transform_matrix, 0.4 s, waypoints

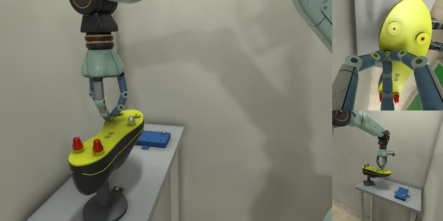R 530 -157 186, 0 0 -100, -87 49 0, 10, tips 0 -13 147, 11 7 147, -11 6 147. Base. Camera 349 329 368, 8 -94 -34, -100 -7 -3
matrix: -0.494 -0.869 0.001 0.530 -0.869 0.494 -0.005 -0.157 0.004 -0.003 -1.000 0.186; gripper: 0.010; thumb: 0.000 -0.013 0.147; index: 0.011 0.007 0.147; middle: -0.011 0.006 0.147
base: 0.000 0.000 0.000

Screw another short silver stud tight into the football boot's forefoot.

matrix: -0.814 -0.581 -0.001 0.530 -0.581 0.814 -0.005 -0.157 0.004 -0.004 -1.000 0.185; gripper: 0.000; thumb: 0.000 -0.006 0.144; index: 0.003 0.001 0.142; middle: -0.005 0.003 0.143
